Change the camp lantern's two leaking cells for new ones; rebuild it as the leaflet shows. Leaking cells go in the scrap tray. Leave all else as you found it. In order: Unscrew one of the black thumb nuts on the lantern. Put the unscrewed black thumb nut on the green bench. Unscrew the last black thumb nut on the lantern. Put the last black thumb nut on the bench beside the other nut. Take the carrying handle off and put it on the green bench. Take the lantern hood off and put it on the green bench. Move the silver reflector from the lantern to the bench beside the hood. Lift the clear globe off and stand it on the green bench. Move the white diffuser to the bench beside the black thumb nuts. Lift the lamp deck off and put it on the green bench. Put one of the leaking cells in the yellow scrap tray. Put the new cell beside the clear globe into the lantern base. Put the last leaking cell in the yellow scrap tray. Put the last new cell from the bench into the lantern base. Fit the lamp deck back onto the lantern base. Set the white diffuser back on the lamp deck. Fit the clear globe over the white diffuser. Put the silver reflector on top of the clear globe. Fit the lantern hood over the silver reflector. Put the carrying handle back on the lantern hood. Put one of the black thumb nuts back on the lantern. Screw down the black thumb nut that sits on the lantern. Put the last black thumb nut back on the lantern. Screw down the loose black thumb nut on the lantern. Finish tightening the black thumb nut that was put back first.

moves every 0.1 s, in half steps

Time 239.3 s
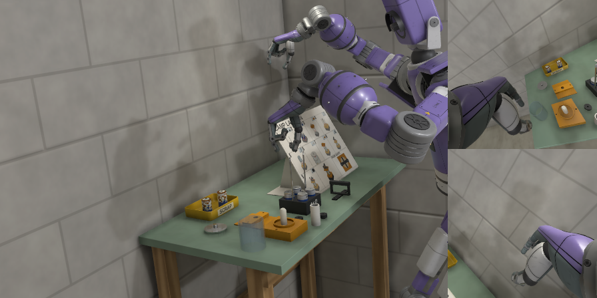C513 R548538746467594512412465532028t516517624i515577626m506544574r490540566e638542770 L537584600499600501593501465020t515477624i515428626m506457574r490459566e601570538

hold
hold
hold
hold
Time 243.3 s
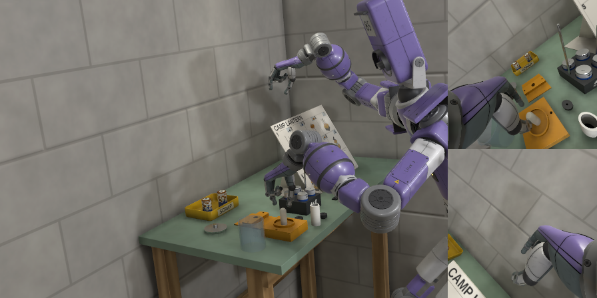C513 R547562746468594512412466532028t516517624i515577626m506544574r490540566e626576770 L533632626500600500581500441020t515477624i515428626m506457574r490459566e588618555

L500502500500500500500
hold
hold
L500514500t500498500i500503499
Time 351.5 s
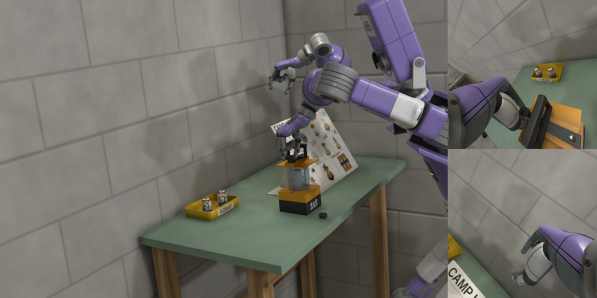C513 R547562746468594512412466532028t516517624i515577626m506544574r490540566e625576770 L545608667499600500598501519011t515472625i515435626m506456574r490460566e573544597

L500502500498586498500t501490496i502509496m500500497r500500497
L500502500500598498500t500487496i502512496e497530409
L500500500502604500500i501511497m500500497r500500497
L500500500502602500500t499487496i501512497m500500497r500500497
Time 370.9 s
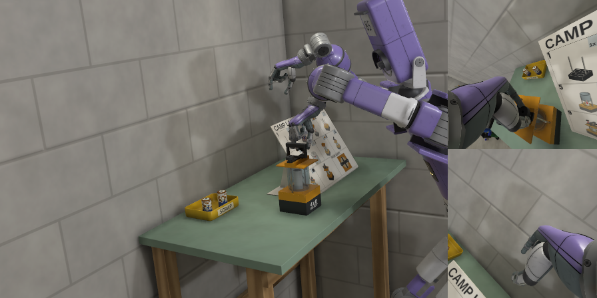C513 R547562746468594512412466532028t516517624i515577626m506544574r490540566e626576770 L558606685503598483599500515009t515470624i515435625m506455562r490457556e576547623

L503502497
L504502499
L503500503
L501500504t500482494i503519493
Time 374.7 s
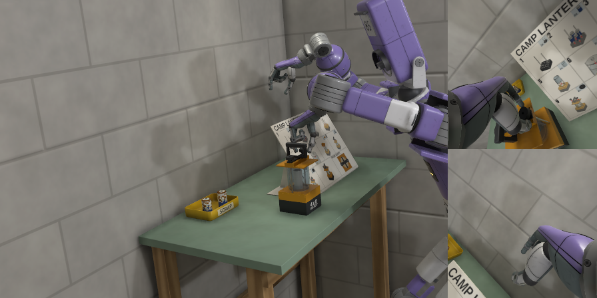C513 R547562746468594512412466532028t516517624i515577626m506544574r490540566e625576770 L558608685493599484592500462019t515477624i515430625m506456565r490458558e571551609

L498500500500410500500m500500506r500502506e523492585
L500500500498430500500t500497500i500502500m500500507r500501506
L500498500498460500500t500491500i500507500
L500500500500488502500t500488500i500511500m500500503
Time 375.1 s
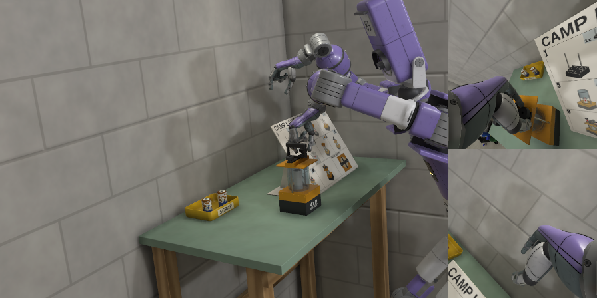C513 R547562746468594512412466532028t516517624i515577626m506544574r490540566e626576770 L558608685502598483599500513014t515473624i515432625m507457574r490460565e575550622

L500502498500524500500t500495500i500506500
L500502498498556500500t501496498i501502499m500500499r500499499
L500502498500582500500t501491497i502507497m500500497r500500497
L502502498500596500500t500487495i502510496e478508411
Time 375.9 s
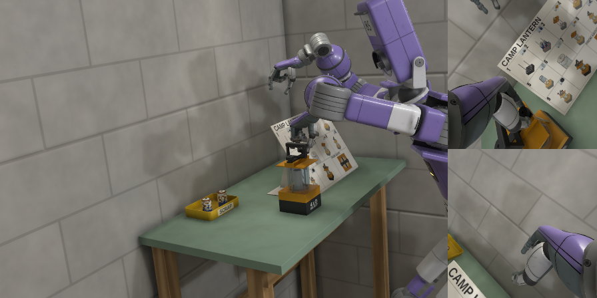C513 R547562746468594512411466531028t516517624i515577626m506544574r490540566e626576770 L559608685485598489554499416009t516471624i515436625m507456569r490460561e568556595

L500500498502588498500t500486496m500500497r500499497e493540447
L498500498502570498500t500490497i502510497r500500498
L498500500502542500500t500496499i501503499m500500501r500500501
L498502502502514500500t500501500i500499500m500500502
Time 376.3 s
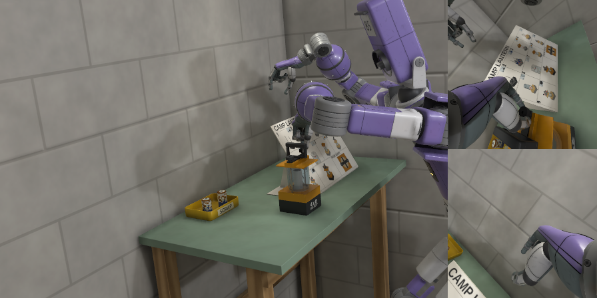C513 R547562746468594512412466532028t516517624i515577626m506544574r490540566e626576770 L559608685482598498507500400010t516471624i516436625m507456567r490460558e567563587

L500502502500478500500r500500502
L500500502500446500500t499501500i499498500
L499500504500420500500t500502500i500497500
L499500504500404500500t500504500i500496500
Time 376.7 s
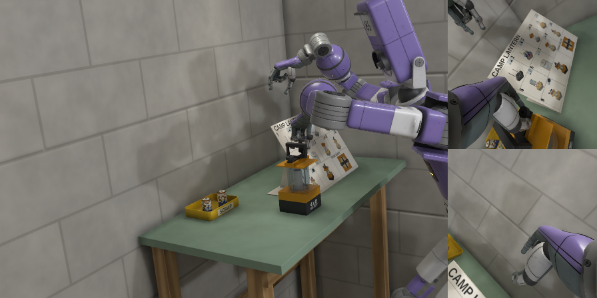C513 R547562746468594512412466532028t516517624i515577626m506544574r490540566e625576770 L558608685484598492540499408014t515474624i515433625m507456568r490460560e568558591

L497498503502396500500e516450579
L497498503502398502500m500500501r500500501
L498498502500398502500m500500503r500500503
L498500502498398500500m499500504r500500504e525482595
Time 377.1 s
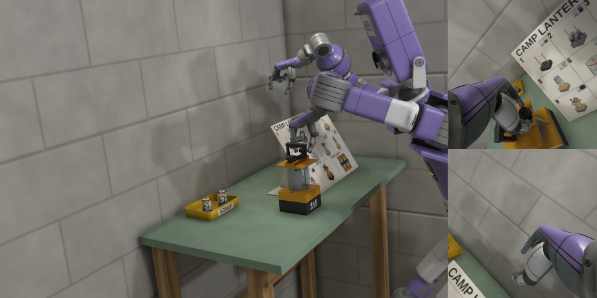C513 R547562746468594512412466532028t516517624i515577626m506544574r490540566e625576770 L558608685493599484593500463018t515477624i515430625m507456570r490460562e571550609

L498500500498412500500m499501503r500500504
L498500500498430502500t500497500i500502500m500500503r500500503
L500500500500460502500t500492500i500508500
L500500498500488500500t500488500i501511500
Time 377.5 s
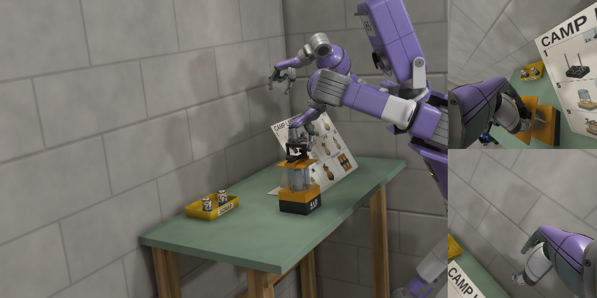C513 R547562746468594512412466532028t516517624i515577626m506544574r490540566e625576770 L558608685502598483599501513014t515474624i515432625m507457574r490460566e575550622

L500500498500524500500t500497500i500504500
L500502500500556500500t500496498i500502498m500500499r500500499
L502502498500580500500t500491497i501507497m500500497r500500497e482498431
L502502498500596500500t500487496i502511496
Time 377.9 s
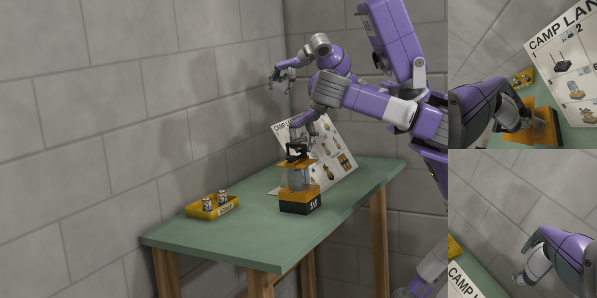C513 R547562746468594512412466532028t516517624i515577626m506544574r490540566e625576770 L558608685496598483597500478011t516472624i515436625m507456573r490460565e572549614

L502500498500602500500m500500497r500500497
L502500498500604498500t500486496i502512497m500500497r500500497e481530406
L502500498500604498500m500500497r500500497
L501500496500604500500t499487496m500500497r500500497
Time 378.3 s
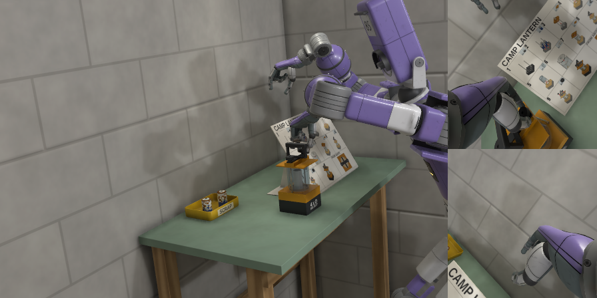C513 R547562746468594512412466532028t516517624i515577626m506544574r490540566e626576770 L559608685485598490555499416010t516471624i516436625m507456569r490460561e568555595

L500502498502590500500m500500497r500499497
L498502498502570500500t499490498i501509498r500500498
L498500500502540500500t500497499i500503499m500500501r500500501e497522487
L498500502500516498500t500501500i500499500m500500502
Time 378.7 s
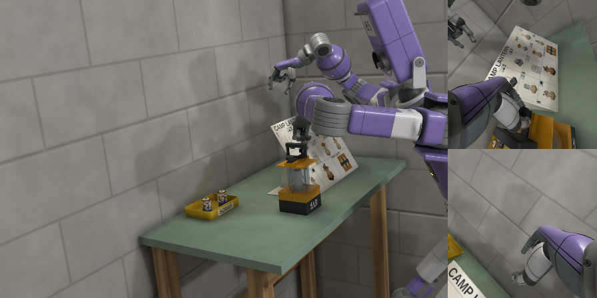C513 R547562746468594512412466532028t516517624i515577626m506544574r490540566e625576770 L559608685482598499507500400010t516471624i516436625m507456566r490459558e567563587

Lt500501500i500498500r500500502
L500502500500502500500t499501500i500498500
Lt499502500i500498500
L500500500i500497500
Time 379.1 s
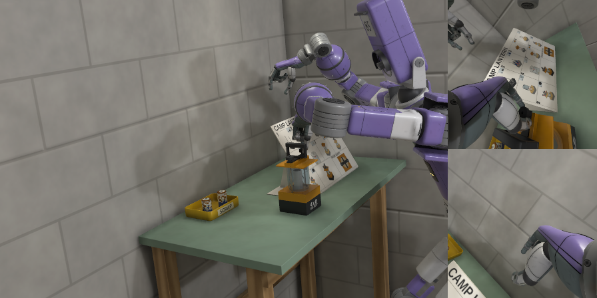C513 R547562746468594512412466532028t516517624i515577626m506544574r490540566e625577770 L559608685482598499504500400015t516474624i516433625m507456568r490459560e567564587

Lt500502500i500498500
L500500500500486500500t500502500i500498500m500500503r500500502
L498500502500458500500t499502500m500500504r500500504
L498500502500430500500i499499500m499500504r500500504
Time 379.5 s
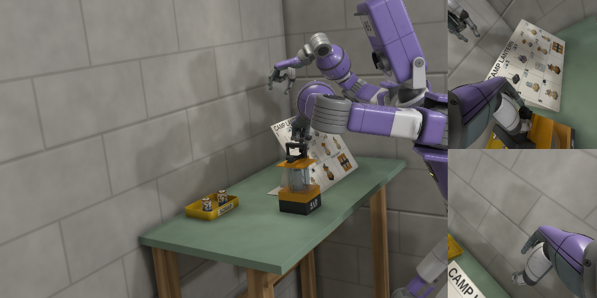C513 R547562746468594512411466532028t516517624i515577626m506544574r490540566e625577770 L558608685483598496518500402017t516476624i516431625m507456571r490459562e567562588

L500498502500410500500i499499500m499500503r500500503e512444548
L497498503500400500500
L495500503500398502500r500500501
L496500501500396502500m500500501
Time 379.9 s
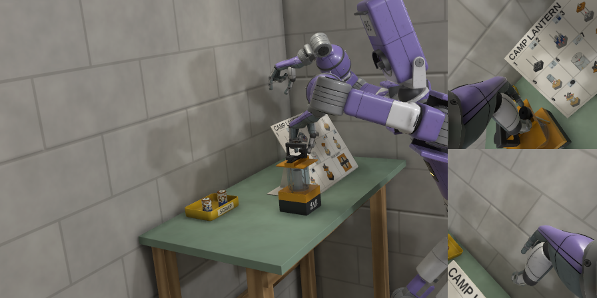C513 R547562746468594512412466532028t516517624i515577626m506544574r490540566e625576770 L558608685491598485584500445019t515477624i515429625m506457573r490460565e570552601

L496498499500396502500
L496498499500404502500
L498500500500418502500
L498502500498444500500t500495500i500505500
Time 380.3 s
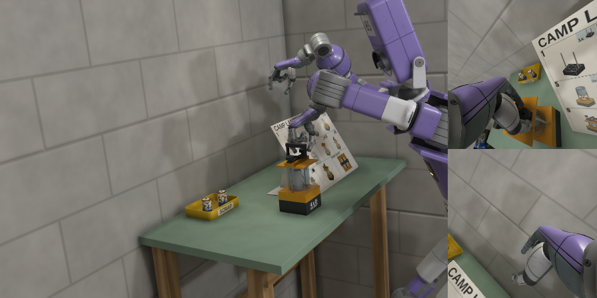C513 R547562746468594512412466532028t516517624i515577626m506544574r490540566e625576770 L558608685501599483600501507019t515477624i515429625m506457574r490460566e573550619

L498502498498472500500t500489500i501510500
L500502498500506500500t500492500i501511500
L500502498500540500500t500498499i500500499
L500502498500570500500t500494498i500502498m500500498r500500499e484496439
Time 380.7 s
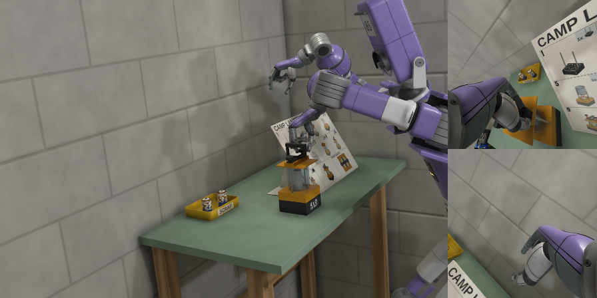C513 R547562746468594512412466532028t516517624i515577626m506544574r490540566e625576770 L558608685499598482600501495012t516474625i516436625m506456574r490460565e573551619

L502502498500592498500t500489497i501507497m500500497r500500497
L502502498500602498500t500487496i502509497m500500497e477516405
L500500498500604500500t500486496i502511497m500500497r500500497
L501500496500604500500m500500497r500500497e484534411
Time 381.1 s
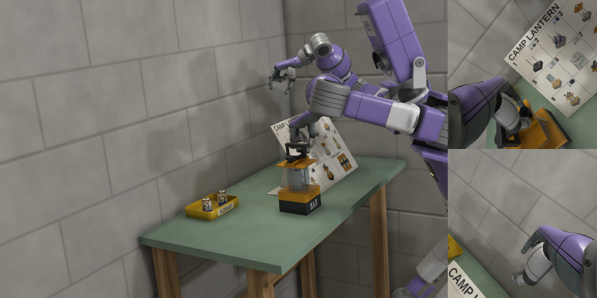C513 R547562746468594512412466532028t516517624i515577626m506544574r490540566e625576770 L558608685487598487570499429010t516471624i516436624m506456570r490459562e569554601

L503500497500604500500t499487497m500500497
L501500496502598500500t499488497i501512497m500500497r500500497
L499500496502584498500m500500497
L498500498502560498500t500495499i501507499m500500499r500500499
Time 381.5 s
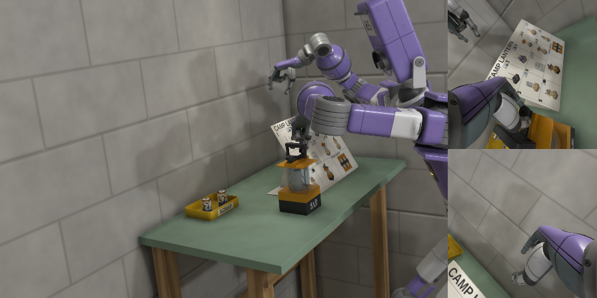C513 R547562746468594512412466532028t516517624i515577626m506544574r490540566e626576770 L558608685483598497513499401010t516470624i515435625m506456566r490459559e567563588

L498500500502530500500t500501500i501501500m500500502r500500502
L498500500500496500500t500501500i501499500m500500502r500500502e502490498
L500502500500460500500t499502500
L500500502500432500500t499502500i500499500
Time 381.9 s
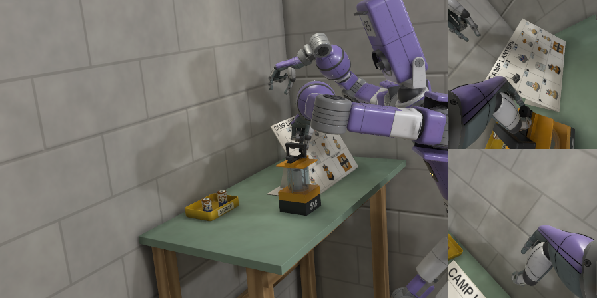C513 R547562746468594512411466532028t516517624i515577626m506544574r490540566e625576770 L558608684483598495526499403013t516473624i517433625m506456568r490459560e567562588

L499500504500412500500t500502500i500498500
L497500503500400500500t500502500i500498499
L497500503502396502500e517454585
L497498503500398502500i500501500
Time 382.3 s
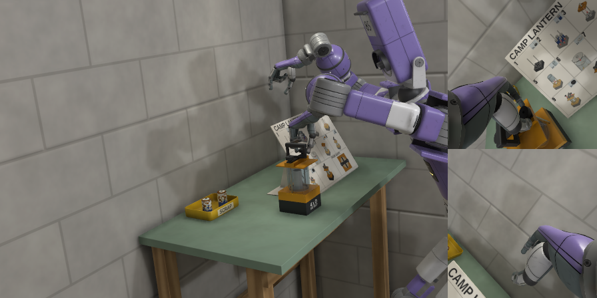C513 R547562746468594512412466532028t516517624i515577626m506544574r490540566e625576770 L558608685490598486584500445016t516475624i517432624m506456568r490459560e569553601

L498498502500396502500
L498500500500404502500e523488587
L498500500500420500500
L500500500500444500500t499500500i498503500m500500506r500500506
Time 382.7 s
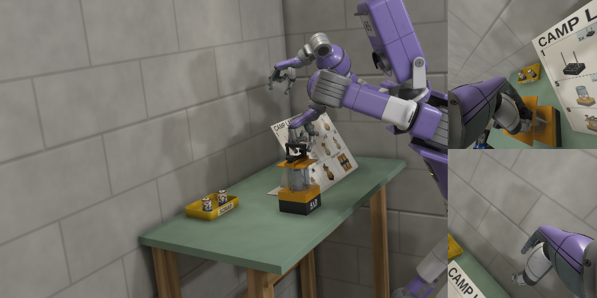C513 R547562746468594512412466532028t516517624i515577626m506544574r490540566e625577770 L558608685501599483600500508016t516476624i516433625m506456568r490459561e574550618

L500500500498472500500i499508500
L500502500498506500500t499497500i499501500r500500504
L500502498500540500500t501490499i501504499m500500499r500499500
L502502498500568498500t501485497i502509497m500500497r500500497e484496439
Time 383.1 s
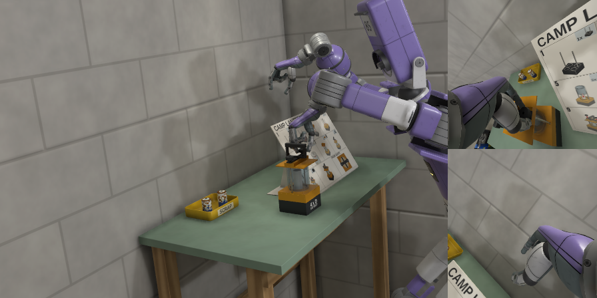C513 R547562746468594512412466532028t516517624i515577626m506544574r490540566e625576770 L558608685499598482600501502013t515474624i515436625m506456573r490460565e574550619

L502502498500592498500t501485496i502512496
L502500498500602500500t500485496i501512496m500500497r500500497
L502500498500606500500m500500497r500500497e479526404
L502502498500604498500i502512496m500500497
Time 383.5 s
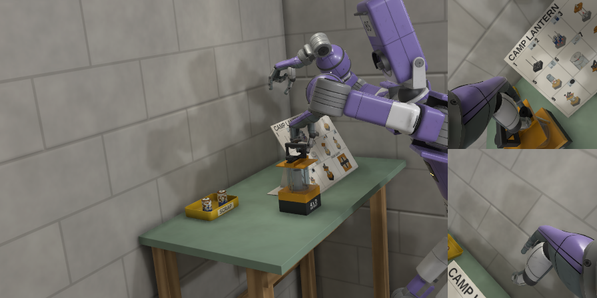C513 R547562746468594512411466532028t516517624i515577626m506544574r490540566e625577770 L558608685487598487570500429010t516472624i515437625m506456569r490460561e569553601

L503500497500604498500m500500497r500500497e487542417
L501500496502598498500
L501500496502582500500t500488497m500500497r500499498
L500500498502556500500t500494498i501507498m500500499
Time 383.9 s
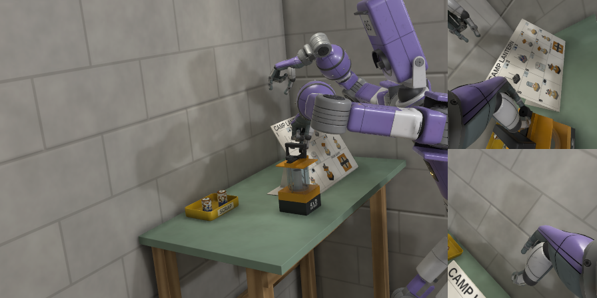C513 R547562746468594512411466532028t516517624i515577626m506544574r490540566e626576770 L558608685482598497513499401010t516471624i516435625m507456565r490459558e567562588

L498500500500530500500t500501500i500501500m500500501r500500501
L498500500500496498500t500501500i500499500m500500502
L500500500500462500500t500501500i500499500e506470509
L500500502500432500500t499502500i500498500
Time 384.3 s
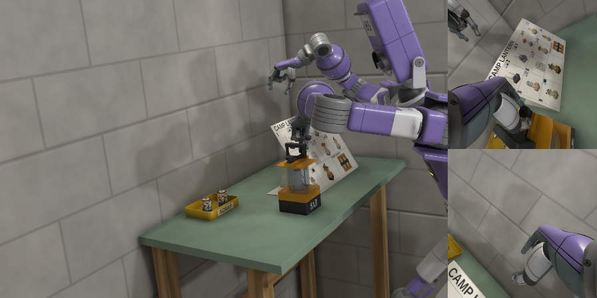C513 R547562745468594512411466532028t516517624i515577626m506544574r490540566e626576770 L558608684483598495526499403013t516473624i515433625m507456567r490459559e567561588

L499500504500412500500t500503500i500498500
L499500504502402500500t500503500i500498500
L497500503502398502500m500500501r500500502e516458581
L496500501500398502500t500502500i500499500m500500504r500501504
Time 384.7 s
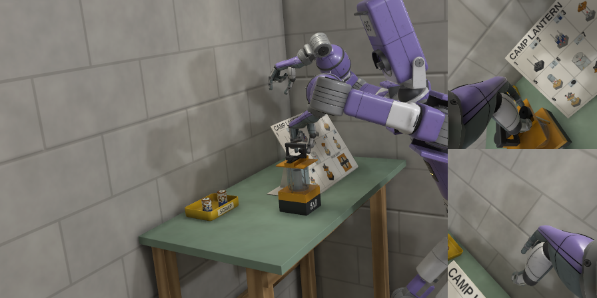C513 R547562746468594512412466532028t516517624i515577626m506544574r490540566e625576770 L558608685490598485584500445017t516476624i516431625m507456568r490460560e570552601

L498498502500396500500t499501500i499499500m500500505r500500505
L500498502500404500500t499501500m500500502r500500504
L500500500500418502500i500499500m500500502r500500503
L498502500498442502500t500495500i500505500m500500503
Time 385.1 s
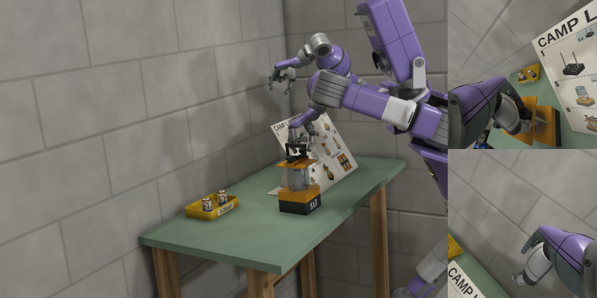C513 R547562746468594512412466532028t516517624i515577626m506544574r490540566e625576770 L558608685500599483600501508018t515477624i515430625m507457572r490460565e573550619

L498502500498472500500t500489500i501511500
L500502498500506498500t500489500i501511500
L500502498500540500500t500498499i500500499
L500502498500570500500t501494497i501504497m500500498r500499498
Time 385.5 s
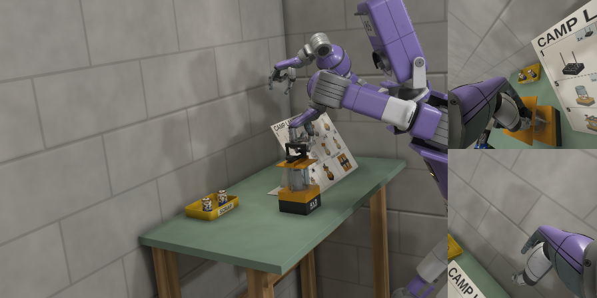C513 R547562746468594512412466532028t516517624i515577626m506544574r490540566e625576770 L558608685498598482600501495012t516473625i515436625m507456574r490460566e573551619

L502504498500592498500t500488496i501509496m500500497r500500497
L502502498500602498500m500500497r500500497e479514408
L502500498500606500500t500487497i502510497m500500497r500500497
L503500497500606500500t499487497i502511497m500500497r500500497
